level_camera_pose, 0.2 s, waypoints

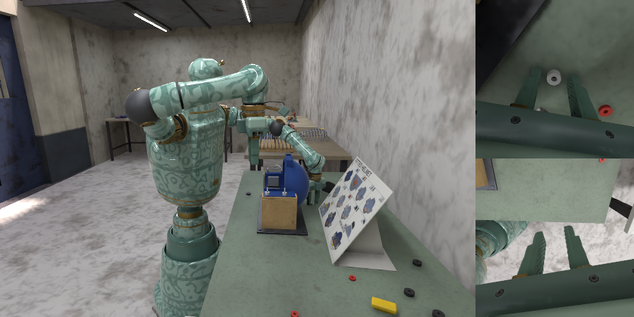R 41 197 737, 0 100 0, 15 0 -99, 27. L 359 553 1226, -1 100 0, 92 1 40, 36. Base. Camera 1327, 0 26 97, 100 2 0
R510549434500600500515500401027 L590638556499600500592501540036 B500500500

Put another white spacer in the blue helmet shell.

L590638556499600500592501540000
